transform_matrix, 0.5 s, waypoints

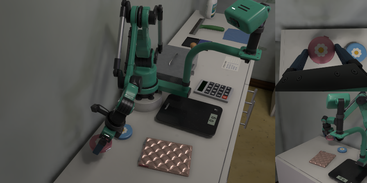R 314 0 75, 8 -44 -89, -98 -18 0, 69. Camera 753 336 682, -71 -35 -61, -43 90 -1
matrix: 0.161 -0.983 0.085 0.314 -0.877 -0.182 -0.444 0.000 0.452 -0.003 -0.892 0.075; gripper: 0.069

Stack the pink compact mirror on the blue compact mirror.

matrix: -0.157 -0.984 -0.079 0.242 -0.877 0.176 -0.448 0.006 0.455 -0.001 -0.890 0.074; gripper: 0.062
